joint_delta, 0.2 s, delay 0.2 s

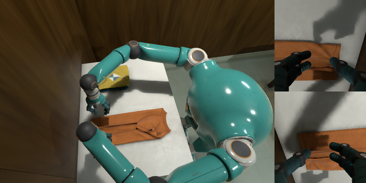R joints 121 48 -69 71 -82 93 51, 621 -83 884, 1 13 -99, -100 1 -1, 36, tips 0 -27 146, 12 26 146, -12 26 147. L joints 123 46 -73 70 -80 91 50, 620 72 884, 1 -12 -99, 100 -2 1, 36, tips 0 27 146, 12 -26 147, -12 -26 147. Torso joints 331. Base. Camera 451 292 1660, -5 -52 -85, -99 13 -2

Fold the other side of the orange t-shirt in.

R505420478355468483430500t500500500i500500500m500500500 L506398480330470489420499t500500500i500500500m500500500 B500500500
